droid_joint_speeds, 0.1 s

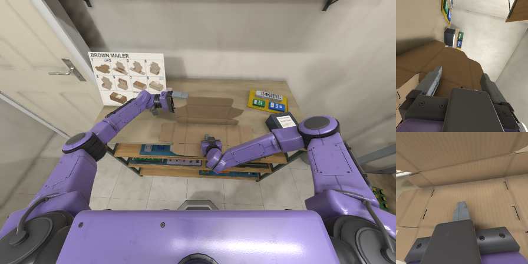R joints 82 28 54 117 -155 -89 149, 489 -48 871, 85 15 -50, 12 -99 -9, 0. L joints 63 30 105 54 9 -89 13, 592 58 1016, -13 -99 -1, -1 -1 100, 93. Torso joints 797. Base. Head 0 57. Camera 118 2 1500, 54 0 -84, 0 -100 0

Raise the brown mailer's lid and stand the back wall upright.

[0.00, -0.01, 0.01, -0.01, 0.01, 0.00, -0.01, 1.00, 0.05, -0.02, -0.03, -0.02, -0.05, -0.01, 0.02, 0.01, 0.000, 0.000, 0.000, 0.00, 0.00, 0.00]
